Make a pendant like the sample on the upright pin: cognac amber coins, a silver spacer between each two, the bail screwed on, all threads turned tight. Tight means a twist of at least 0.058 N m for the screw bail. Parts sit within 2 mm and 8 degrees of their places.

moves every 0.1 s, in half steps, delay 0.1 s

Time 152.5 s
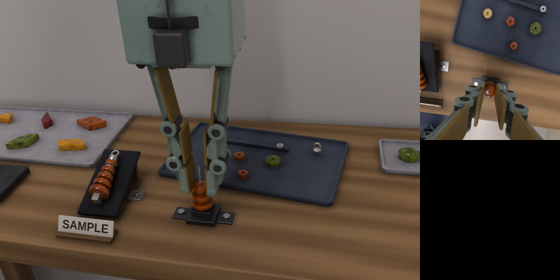C530 R491583374500600500597500476021e447397333

hold
hold
R500502500500500500510
R500502500500500500509
hold
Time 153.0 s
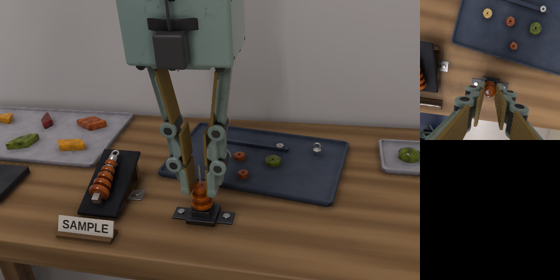C530 R491583374500600500597500476021e447397333

hold
R500498500
R502488501
R501478508
R507478535
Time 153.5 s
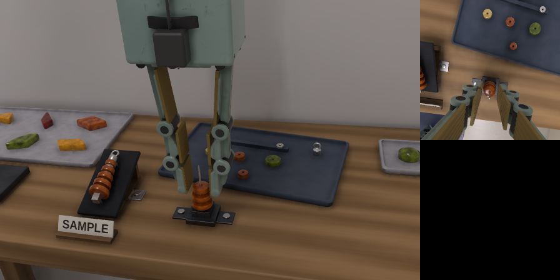C530 R491582375500600500597500476030e446397333

R513488564
R516502586
R515508598500500500490
R516512603
R516514603
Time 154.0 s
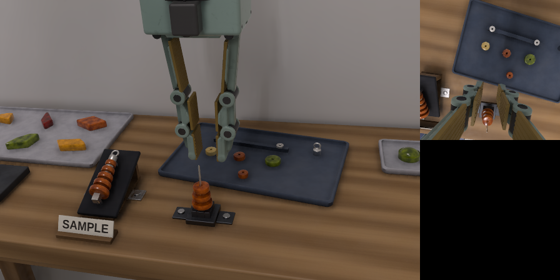C530 R494580393500600499597500476023e445401341

R515512601
R514512599
R511516583
R510520567
R506522539
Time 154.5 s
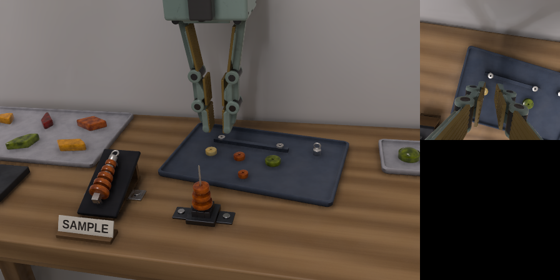C530 R498584417499600498597500476020e446413355

R503520520
hold
R500502503
hold
hold
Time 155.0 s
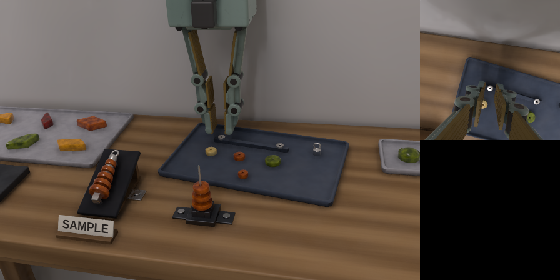C530 R498587421500600500597500476020e447417359

R500514500
R502524501
R502526501
R501516498
hold
